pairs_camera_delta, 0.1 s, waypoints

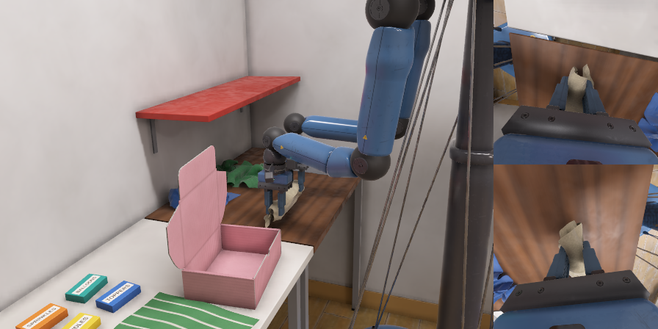R 171 77 1623, 5 95 31, 91 9 -41, 29. L 88 141 1439, 2 97 26, -91 -9 41, 30. Base. Camera 642, -5 -95 -31

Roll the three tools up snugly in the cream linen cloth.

R: position x=+15 y=+6 z=-6 rotation rx=+0.2 ry=+0.2 rz=+0.5 grip=-10 | L: position x=+15 y=+6 z=-5 rotation rx=+0.7 ry=+0.2 rz=+0.5 grip=-9 | base forward=+0 left=+0 turn_left=+0.0
